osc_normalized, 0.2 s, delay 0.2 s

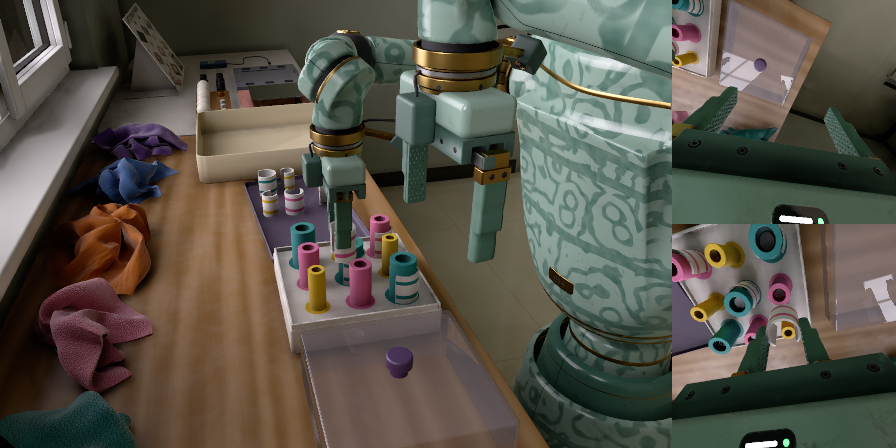R 539 -24 166, 0 -1 -100, 14 99 -1, 37. L 528 229 309, 0 0 -100, 0 100 0, 110. Base. Camera 774 638 552, -29 -83 -47, -94 34 -2

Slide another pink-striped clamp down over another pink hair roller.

[-0.060, 0.006, -0.014, 0.000, 0.000, 0.000, 0.38, 0.000, 0.000, 0.000, 0.000, 0.000, 0.000, -1.00, 0.000, 0.000, 0.000]
